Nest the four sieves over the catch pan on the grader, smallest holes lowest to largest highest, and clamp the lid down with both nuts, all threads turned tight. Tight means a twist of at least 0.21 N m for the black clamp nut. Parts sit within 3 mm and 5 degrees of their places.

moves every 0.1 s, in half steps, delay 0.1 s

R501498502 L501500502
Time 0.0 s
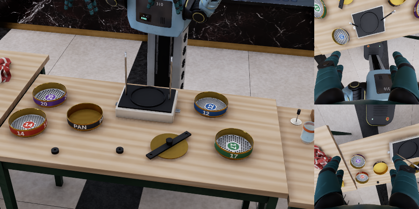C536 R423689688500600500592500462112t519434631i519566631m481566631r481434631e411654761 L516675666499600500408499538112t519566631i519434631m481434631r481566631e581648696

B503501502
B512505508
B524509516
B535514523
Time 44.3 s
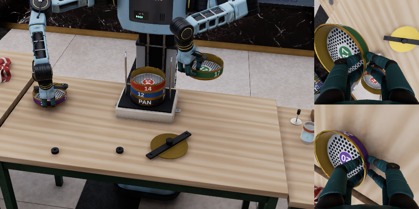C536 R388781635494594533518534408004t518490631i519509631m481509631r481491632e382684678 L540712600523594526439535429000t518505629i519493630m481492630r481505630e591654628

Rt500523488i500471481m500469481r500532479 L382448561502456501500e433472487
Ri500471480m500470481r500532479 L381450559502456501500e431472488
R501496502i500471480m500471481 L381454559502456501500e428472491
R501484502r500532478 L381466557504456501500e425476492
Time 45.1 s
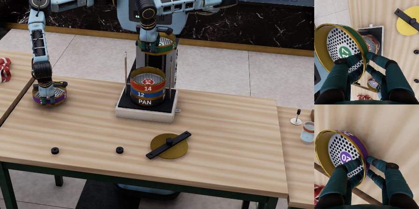C536 R388778635494594533518533407000t518493630i519507630m481506630r481493631e381682680 L501700618509594534480535409000t518505629i519493630m481492630r481505630e569645625

R504448501t500526483i500465472m500464472r500539469 L486616511
R504466501t501527482i500463470m500463470r500540466 L499632504
Ri500464470 L501632502
L503612503
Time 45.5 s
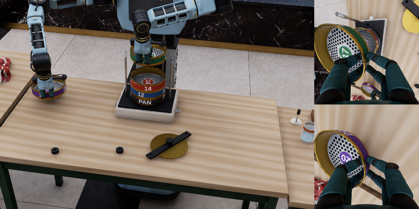C536 R388770635494594533518533407000t518493630i519506630m481506630r481493631e380679683 L496715620506593535486536408000t519505629i519493630m481492630r481505630e565651621

L503584505e486534490
Re503496488 L503548505
L503522503
hold
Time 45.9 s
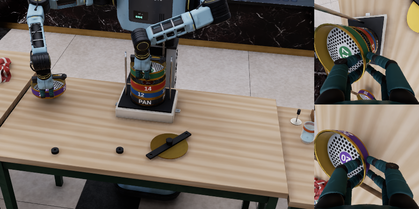C536 R388769635494594533518534407000t518493630i519506630m481506629r481493631e380679683 L496733620506593535486536408000t519505629i519493630m481492630r481505630e563658619

hold
R502498501502500501500
hold
hold
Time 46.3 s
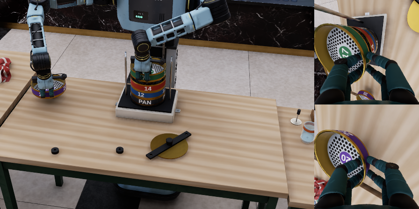C536 R388769635494594533518534408000t518493630i519506630m481506629r481493631e380679683 L496735620506594535486535408000t519505629i519493630m481492630r481505630e563658619

hold
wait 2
L506498502
hold
hold
